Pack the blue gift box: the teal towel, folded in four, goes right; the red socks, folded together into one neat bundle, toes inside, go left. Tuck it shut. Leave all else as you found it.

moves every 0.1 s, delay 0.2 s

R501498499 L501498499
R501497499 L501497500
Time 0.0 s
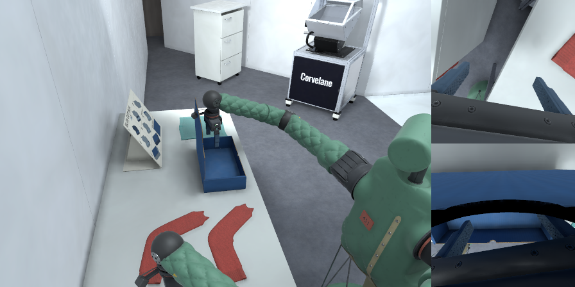C533 R494717592500600500466500594110e598716642 L467729393500600500466500594110e569690319

R501495500e497493499 L502495500e496499506
R502491500e498490500 L502492500e496496505
R502487499e498486500 L501488499e496492505
R502485499e497483499 L501485499e496489506
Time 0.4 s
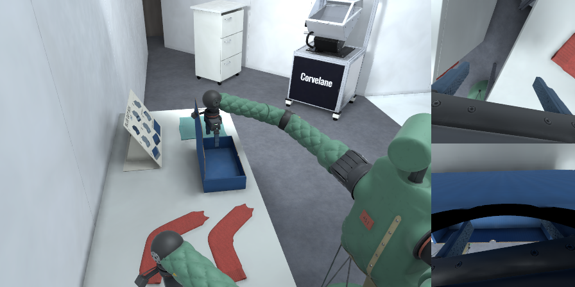C533 R494715592500600500466500594110e597714642 L467727393500600500466500594110e569689319

R501482500e497479499 L501482499e496486506
R501479500e497476500 L502479500e496483505
R501475499e496475499 L502476500e496481506
R502472499e495474499 L501473500e495480506
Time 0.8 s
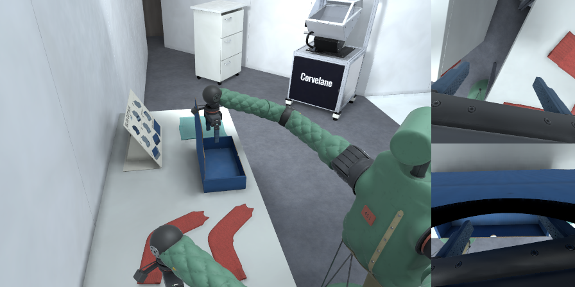C533 R494709592500600500466500594110e598707642 L467720393500600500466500594110e569682319

R502472499e496473499 L501472499e495480507
R501474499e496473499 L501474499e495479506
R501476499e497473499 L501476499e496480506
R501475500e497473500 L502476500e495480506
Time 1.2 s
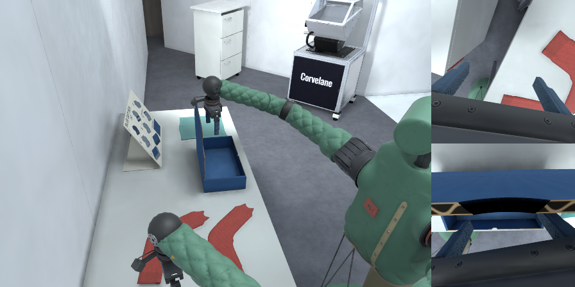C533 R494697592500600500466500594110e597697641 L467709393500600500466500594110e569672319

R502475500e497474499 L502476500e495480506
R502477499e497475499 L502477499e495481506
R502477499e497474500 L501477499e495481506
R501475499e496473499 L501476500e495480507
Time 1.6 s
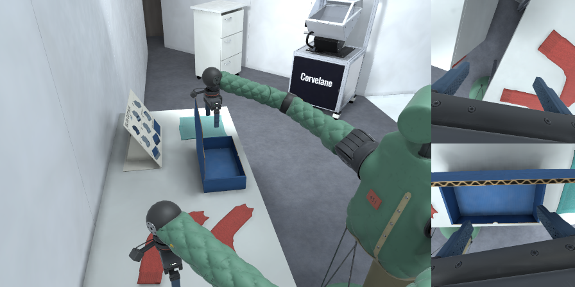C533 R494689592500600500466500594110e597690641 L467701393500600500466500594110e569664319

R501476499e496474499 L502476500e495480507
R501477499e497474499 L502477499e495481506
R502477500e497474500 L501477499e495481506
R502476500e497474500 L501477499e494480507
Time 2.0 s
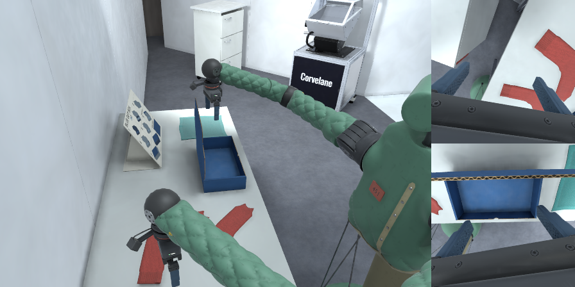C533 R494678592500600500466500594110e597678641 L467690393500600500466500594110e569653319

R502475499e496473499 L502476500e495480507
R502477499e496474499 L502478500e495482506
R501476499e496473499 L501476499e495481507
R501477499e497474499 L501477499e495481507
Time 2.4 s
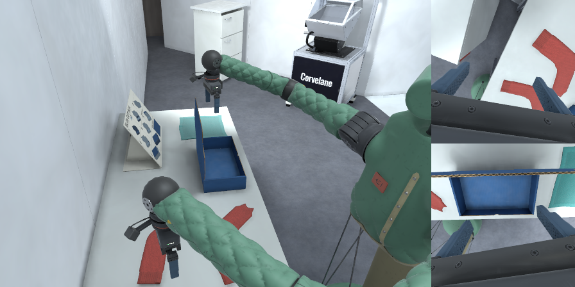C533 R494669592500600500466500594110e597669641 L467681394500600500466500594110e569643319

R502476499e496473499 L502476499e495480507
R502476499e497474499 L502477500e495481507
R502476499e496474499 L502477499e495481507
R501477500e496474499 L501478499e495481507
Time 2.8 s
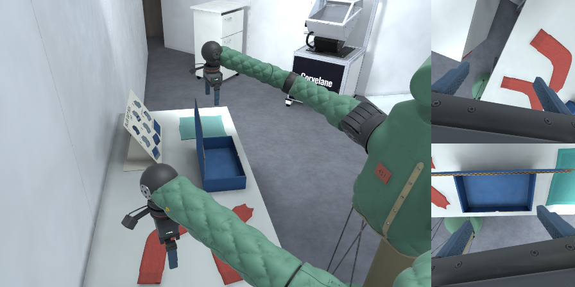C533 R494660592500600500466500594110e597660641 L467671393500600500466500594110e569634319

R501476500e496473499 L501476499e495480507
R502476499e497473499 L502476500e495481507
R502474499e496471499 L502474500e495479507
R502475499e496472499 L502476499e495480507
